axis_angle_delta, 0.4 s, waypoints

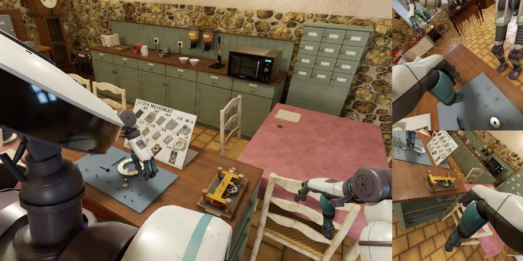R 496 -455 251, 0 0 -100, 87 50 0, 119, tips 21 -14 152, 30 130 154, 6 130 155. L 617 205 125, 1 -1 -100, 33 95 0, 31, tips 21 -32 153, 34 -83 155, 9 -84 154. Base. Camera -108 -245 837, 83 25 -50, 30 -95 3

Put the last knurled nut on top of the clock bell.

right position: 0.0 0.0 0.0; rotation: -0.72 0.69 -0.01 0.2; thumb: 0.0 0.0 0.0; index: 0.0 0.0 0.0
left position: -0.4 6.2 -1.7; rotation: -0.04 0.00 1.00 27.0; gripper: 3.0; thumb: 0.0 0.0 0.0; index: 0.0 0.0 0.0; middle: 0.0 0.0 0.0
base: 0.0 0.0 0.0
